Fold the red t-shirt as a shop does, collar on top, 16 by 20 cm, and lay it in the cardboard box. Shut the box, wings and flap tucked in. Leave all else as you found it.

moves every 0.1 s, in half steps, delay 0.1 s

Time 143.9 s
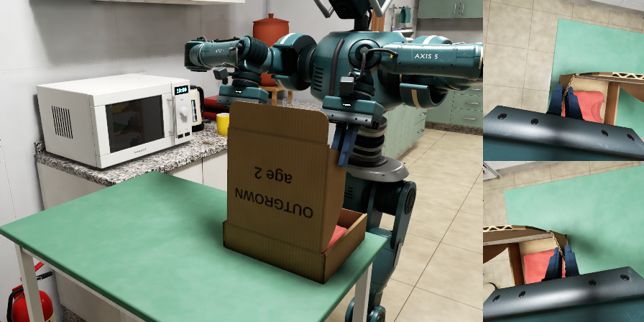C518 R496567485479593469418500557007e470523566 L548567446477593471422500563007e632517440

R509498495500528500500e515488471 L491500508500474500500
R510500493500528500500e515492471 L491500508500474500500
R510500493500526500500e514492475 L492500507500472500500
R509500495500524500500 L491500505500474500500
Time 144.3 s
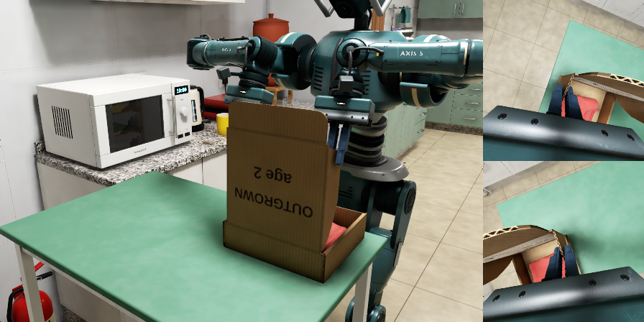C518 R498567484472593475433500574007e473521561 L546567447484593466410500543007e626515440

R506500495500516500500 L494500505500484500500
hold
hold
R503500500
R503500500500498500515 L499500502500502500515
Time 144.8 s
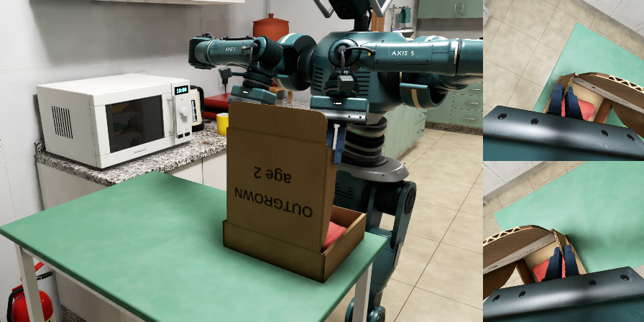C518 R498566483471593476437500578007e474520559 L546567447486593465408500538007e624515440

R502500501500494500500 L499500502500508500500
R500500500500488500500 L500498500501512498500
R499500502500486500500 L502498501501514498500
R499500502500486500524 L502500501500514500523
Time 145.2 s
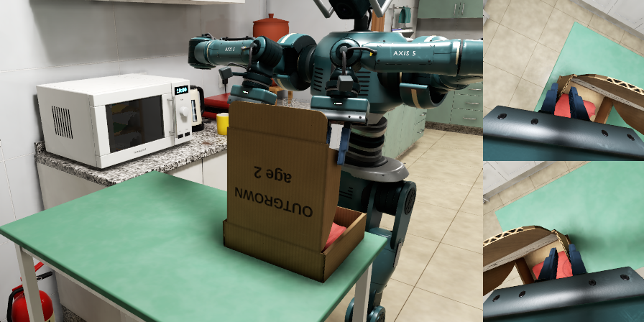C518 R498566483472593474431500573022e473521560 L546567447484593466411500545023e625516440

R499500502501488498500 L501500498500512500500
R500500500501490498500 L501500498500510500500
R500500500500490500500 L501500498500510500500
R499500502500492500500 L501500498500508500500
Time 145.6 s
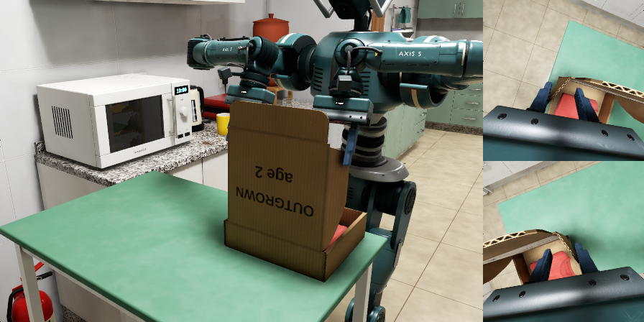C518 R498567484475593472426500567047e472521562 L546567447481593468414500552046e628516440

R497500500500492500500 L500500500500508500500
R499500502500492500500 L500500500500508500500
R500500500500494500500 L500500500500506500500
hold
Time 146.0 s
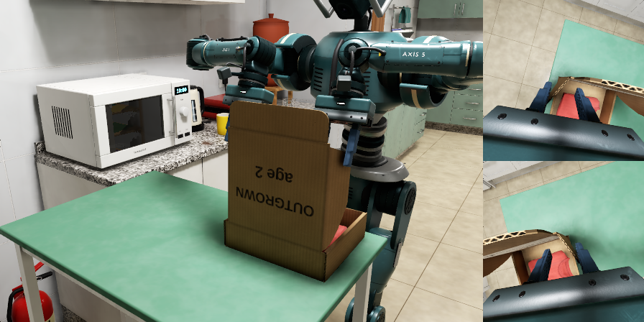C518 R497567484477593471422500563047e471522563 L546567447479593469418500557046e629517440

hold
hold
R500500500500502500483 L500500503500498500484
R500500500500504500500 L502500504500496500500
R500500500500504500500 L501500506500494500500
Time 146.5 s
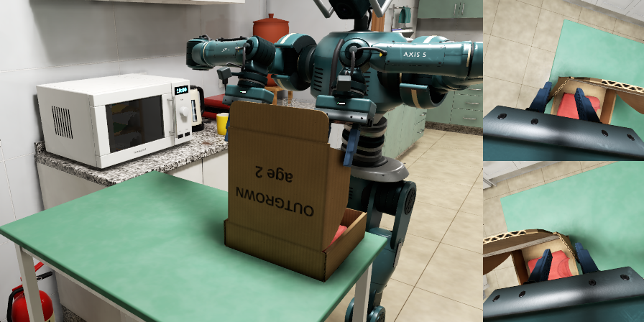C518 R497567484477593471422500563037e471522563 L547567447479593469418501557040e629517440

R500500500500506500481 L499500504500494500478
R503500500500506500500 L496500505500494500500
R504500498500506500500 L496500505502494501500
R504500498500506500500 L496500505502494501500
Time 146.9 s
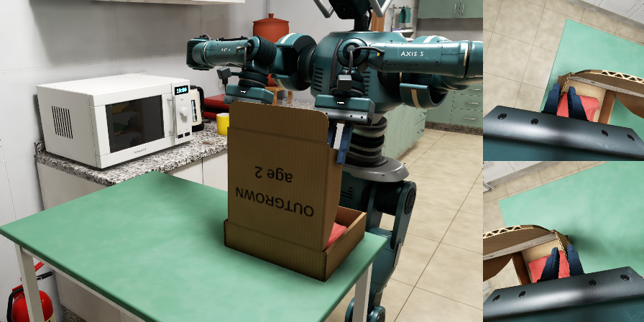C518 R498566484475593472425500566014e472521562 L546566448480593468415500553014e627516440

R504500498500508500500 L496500505500494500500
R507500498500510500500 L494500505500490500500
R509500495500510500500 L492500507500488500500
R510500493500512500500 L491500508500488500500
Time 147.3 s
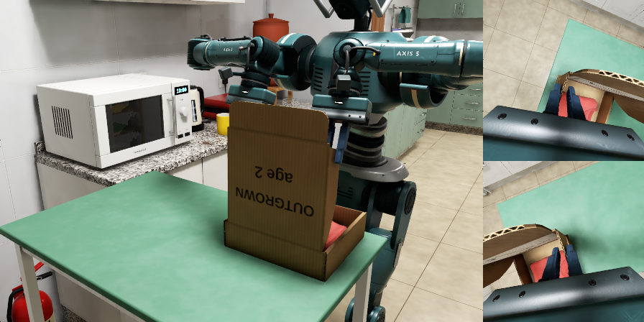C518 R499567483474593474429500571014e473521560 L546567449482593467412500547014e625516440

R509500492500512500500 L491500505500488500500
R507500490500512500500 L489500504500488500500
R507500490500512500500 L488500503500488500500e478488503
R507500490500512500500 L488500503500488500500
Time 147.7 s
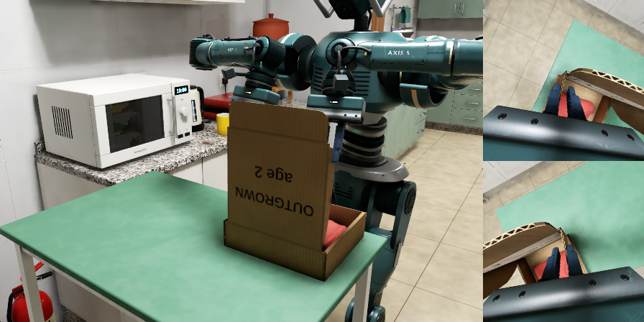C518 R500567482471593477436499577015e475521556 L544567450486593465408501539014e620515440

R509500489498510499500 L485500503500490500500
R507500488498510499500 L485500503502490501500
R507500488498510499500 L488500503500490503500
L490500503500494503500
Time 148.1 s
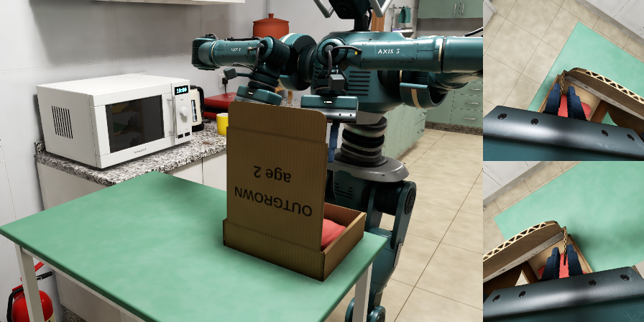C518 R501567480468593480445499583015e477520553 L542567450490593464404501529015e616514441

hold
hold
hold
hold
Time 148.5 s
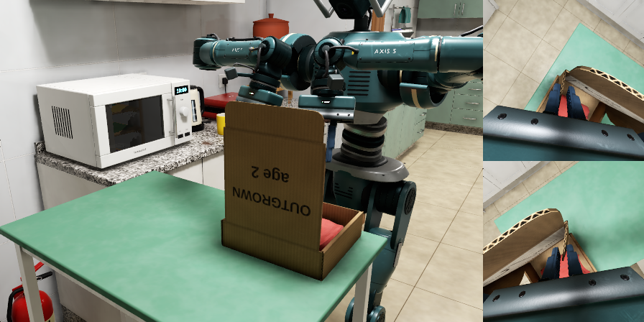C518 R501567479468593480445500584014e477520553 L541567450490593464404500528014e616514441

hold
hold
R502500501500494500508 L500500503500506500508
R501500506500490500500 L506500502500512500500
R497500508498488499500 L507500500500514500500
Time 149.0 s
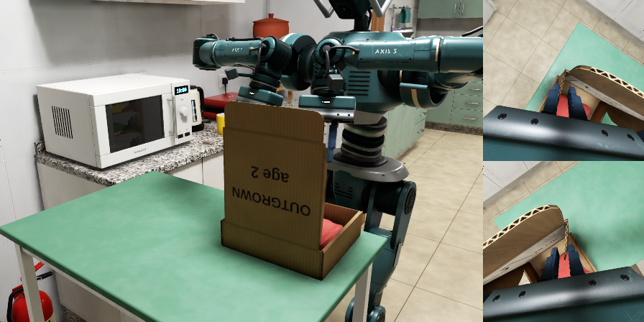C518 R501567480469593479442499582023e477520554 L542567450488593464405501533022e617514441

R497500508498486499500 L508500499500512500500
R498500509500486500500 L508500499500512500500
R497500510501488498523 L508500499502512501523
R497500508501488498500 L507500498502512501500
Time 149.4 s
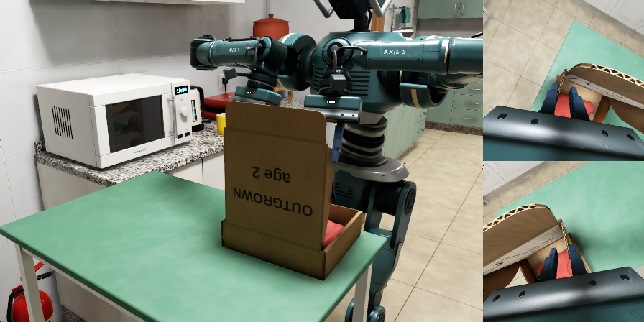C518 R500567482472593475434500575036e474521557 L544567450484593466409500542036e621515440

R494500505500488500500 L508500496500512500500
R494500505500490500500 L508500496498512499500
R494500505500490500500 L507500498500510500500
R494500505500488500500e492492517 L507500498500510500500
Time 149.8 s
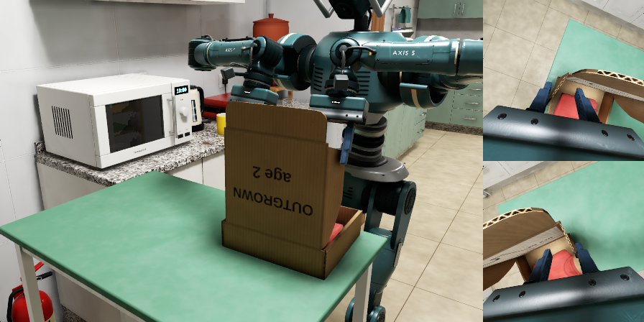C518 R499567483474593473427500569046e473522560 L545567449481593467413500550045e625516440

R494500505500488500500e493492515 L507500498501512498500
R496498505500488500500e494502511 L506500495501512498500
R496500505500490500500 L506500495500510500500
R498500503500494500500
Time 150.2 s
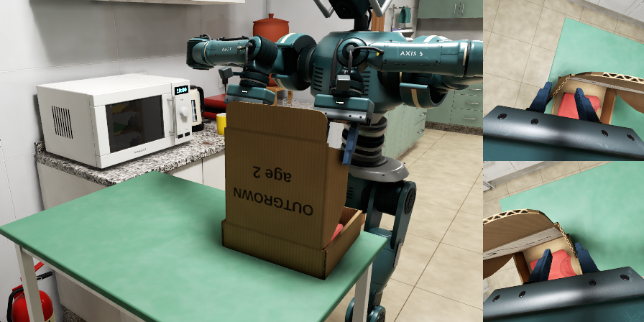C518 R498566484476593471422500563046e471521563 L547567448479593469418500557045e629516440

L500500500500502500500
L500500500
hold
R500500500500500500520 L500500500500500500520
R498500499500496500500 L500500497500504500500
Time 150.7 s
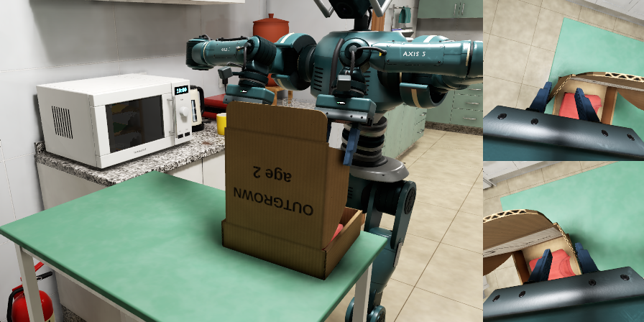C518 R498566484477593471422500562050e471521563 L547567448479593469418500557045e629516440

R494500498500492500500 L499500494500508500500
R494500498500492500500 L499500494500508500500
R496500499500492500500 L501500496500508500500
L500500497
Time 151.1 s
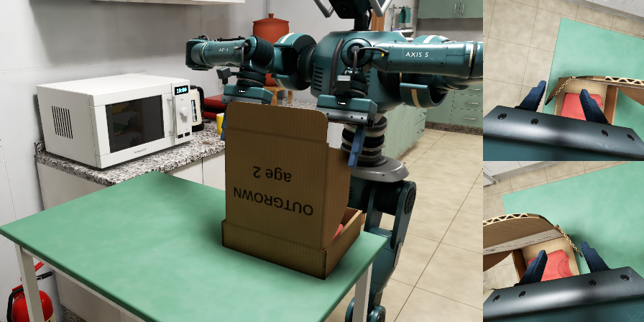C518 R497566484478593469418500557066e471522565 L547567447477593471422500562065e631517440

R498500499
hold
hold
R500478500 L502478501
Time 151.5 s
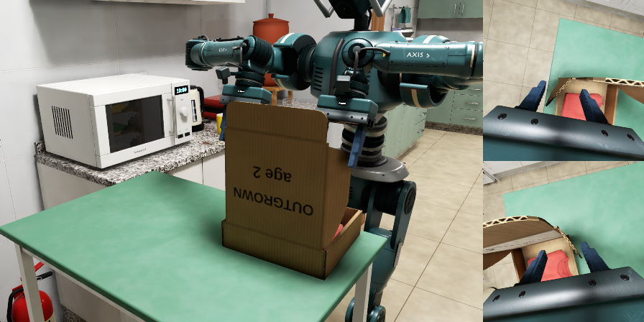C518 R497566484479593469418500557066e470522565 L547567447477593471422500563065e631517440

R499456502 L504456505
R499448502 L504446505
R502450501500498500474 L505452504
R508454499502486497500 L512470494503498500500
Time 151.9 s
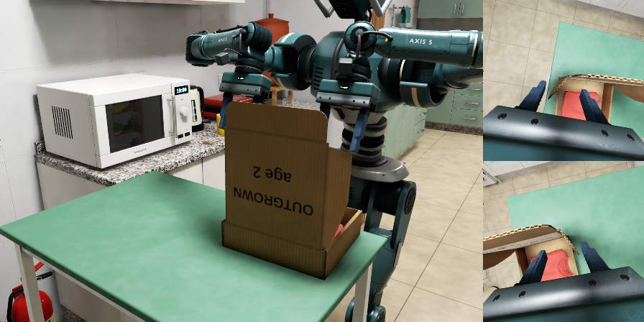C518 R497556484479593469417500556062e471517565 L548556448477593471422500563065e631514441

R517458498504474495500 L520486487506496499500
R520460497504470495500e504480501 L523494483506494499500
R521462499504470495500 L523496483506494499500e526498505
R521462499504470495500 L523494483507494500500
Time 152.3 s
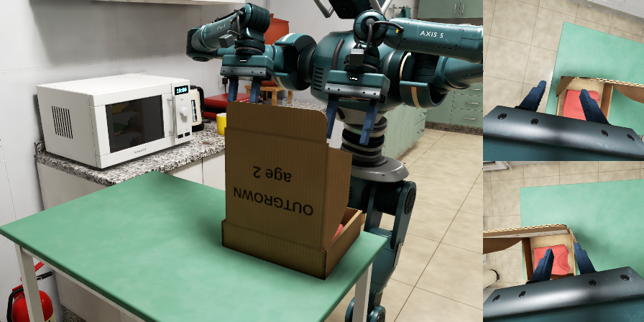C518 R501546484490594468406502535040e472514565 L553554445478594474419497559065e636514442

R521460499504468495500 L524494486507494500500
R522462497504468495500 L524496486506494499500
R521464496504470495488 L522496484506494499500
R513476490502470497500 L514496485506494499500
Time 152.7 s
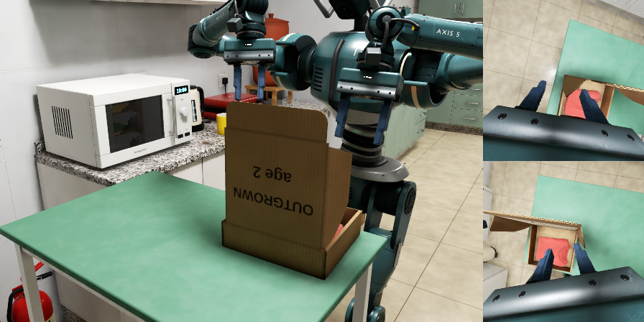C518 R505539483500595469401505515037e474512563 L557553442479595477417495556065e641515443

R505490484502468501500 L506500489506494499500
R503498480502466501500 L503502490507494500500
R503498480502468501500 L503502490506492502500
R503496480500468503500 L503500490506492502500
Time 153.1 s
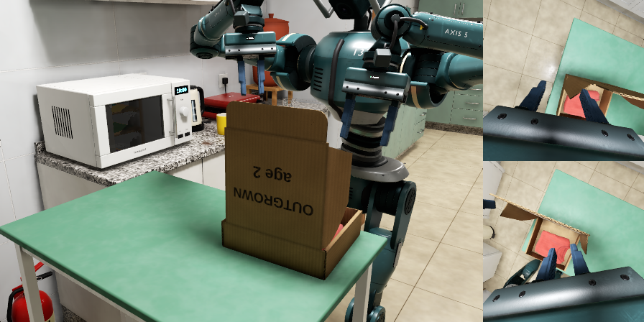C518 R506537479507595471401504490028e475512559 L558553439479596481414492551065e643516443

R502496481499468502500 L503500490507492500500
R502498481500468500500 L503500490506494499500
R502498481502468501500 L502500491506494499500
R503496480500466503500 L503500490507492500500
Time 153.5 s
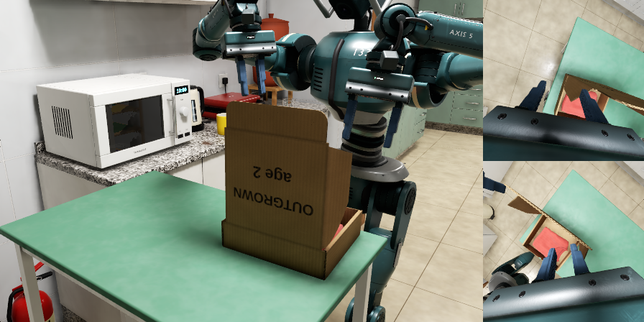C518 R507536475513596474406503466028e478513554 L559553437480597485412489546065e643516443

R503496480500466503500e516492479 L503500490506492502500
R502496481500468503500 L503500490506494502500
R501496483500468503500 L503500490507494500500
R502496481502468501500 L503502490506494499500
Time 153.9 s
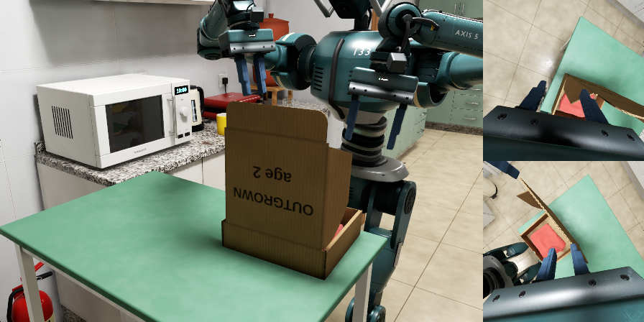C518 R507535470518596479419502441028e482512550 L560553434480597489409486540065e643516443

R503496480502468501500 L501502488506492499500
R502496481500468503500 L502500491507492500500
R502496481500466503500 L502500491506494502500
R502496481500466503500 L503500490504494501500
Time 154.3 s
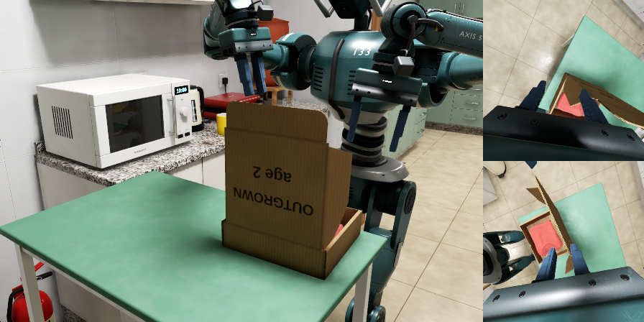C518 R507535467521596484434501425028e487511544 L560553433480598492408484535065e643517443

R502498484499470502500 L503500490506494499500
R502498491500482500500 L502500494504496501500
hold
R500500500
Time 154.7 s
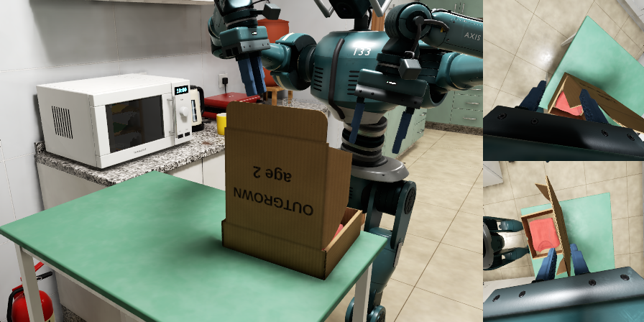C518 R508534464522597487446501416028e491510540 L560553431480598494407483532065e644517443

hold
hold
hold
R503512500500500500492
R505524496
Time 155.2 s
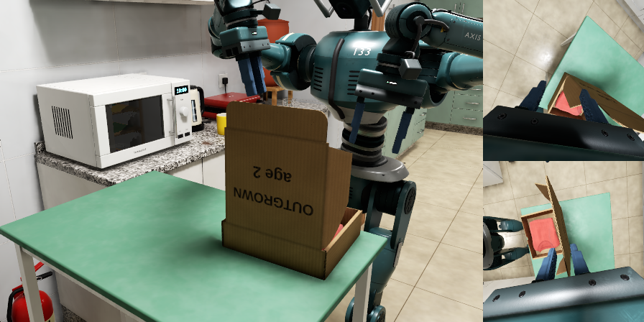C518 R508535464522597487445501416025e491511540 L560553431480598494407483532065e644517443

R506530495
R508530496
R508528499
R507528498500500500493
